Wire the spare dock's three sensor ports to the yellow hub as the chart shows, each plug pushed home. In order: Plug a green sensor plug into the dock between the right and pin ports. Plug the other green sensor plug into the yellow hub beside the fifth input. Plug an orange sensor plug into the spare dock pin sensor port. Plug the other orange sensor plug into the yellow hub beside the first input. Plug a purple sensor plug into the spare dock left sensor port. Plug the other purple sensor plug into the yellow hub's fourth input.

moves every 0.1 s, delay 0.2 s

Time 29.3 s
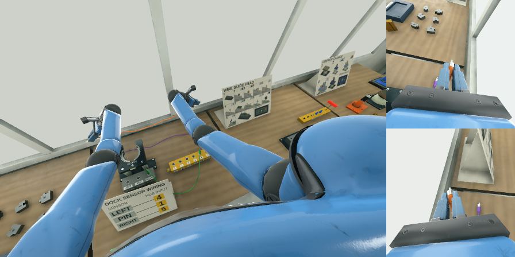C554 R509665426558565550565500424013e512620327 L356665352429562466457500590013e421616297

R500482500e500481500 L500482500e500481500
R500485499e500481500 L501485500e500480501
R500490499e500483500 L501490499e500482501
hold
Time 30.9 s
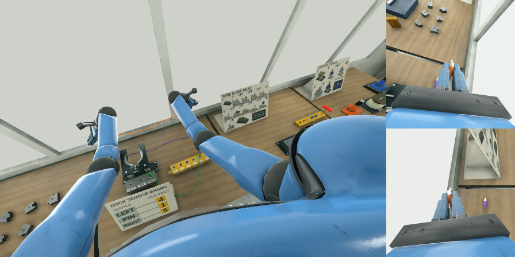C554 R503665426547567557559524423013e514625322 L354669346437571468449493586013e420622290

R490492493509504516500 L499504482509494494500
R489491492509504516500 L500504482508495494500
R489491490508503516500 L501504481508495493500
R490491488508503516500 L502504480508495492500
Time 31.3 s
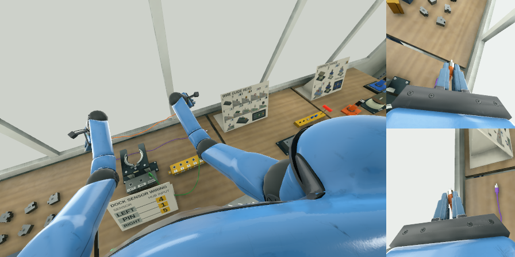C554 R499662423536568564548545425013e516630317 L353671340445579473442487581013e419628284

R491490485507504516500 L503504479508495491500
R492490483506504517500 L504504479508495491500
R493490480506503517500 L505504479509495491500
R494490477505503517500 L505503478509496491500
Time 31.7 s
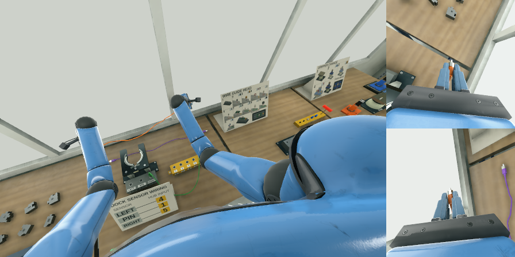C554 R494658417521568571527565429013e520638308 L355673330459589481434485573013e418636273

R495489473504503517500 L506502477509497492500
R496489469504503517500 L507501477510497493500
R498489464504503518500 L508500477511498493500
R499488460503503518500 L510499477511499494500
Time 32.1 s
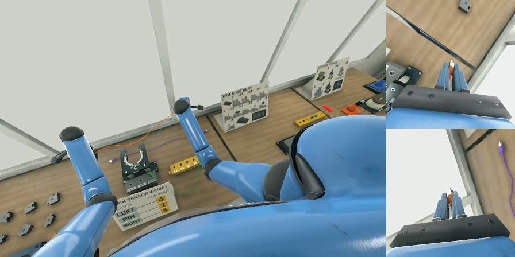C554 R492653406508566574508574433013e524644300 L357674321470595491429484568013e418641265

R502487457502502518500 L512497478511499494500
R504487455502502518500 L514495479512500495500
R506488454501502518500 L518492482512501495500
R508490453499503518500 L522490486512502495500
